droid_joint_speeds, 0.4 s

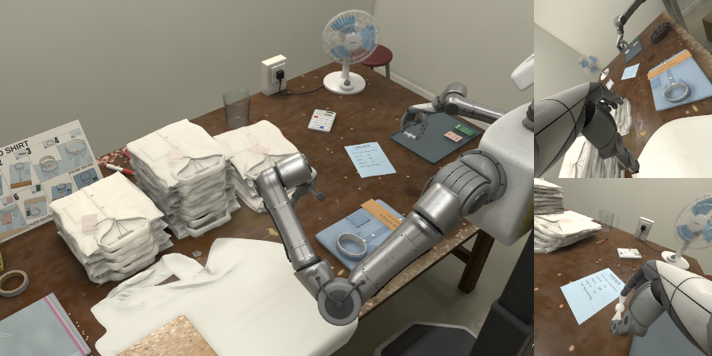R joints 16 49 -22 104 51 -55 31, 627 -340 143, -3 33 -94, 100 8 0, 34, tips 12 12 134, 16 77 135, 7 47 76, -10 44 68. L joints 4 52 25 114 -94 94 125, 447 398 342, 23 7 -97, -39 92 -3, 104, tips 9 10 133, 25 -112 135, 6 -113 135, -11 -113 131. Torso joints 824. Base. Camera -369 1155 1373, 60 -47 -65, -61 -79 0

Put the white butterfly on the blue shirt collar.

[-0.11, -0.26, -0.16, 0.68, -0.72, -0.47, 0.72, 0.82, 0.000, 0.000, 0.000, 0.000, 0.000, 0.000, 0.000, 0.000, 0.000, 0.000, 0.000, 0.000, 0.00, 0.00, 0.00, 0.00, 0.00, 0.00, 0.00, 0.00, 0.000, 0.000, 0.000, 0.000, 0.000, 0.000, 0.000, 0.000, 0.000, 0.000, 0.000, 0.000, 0.000, 0.000, 0.000, 0.000]
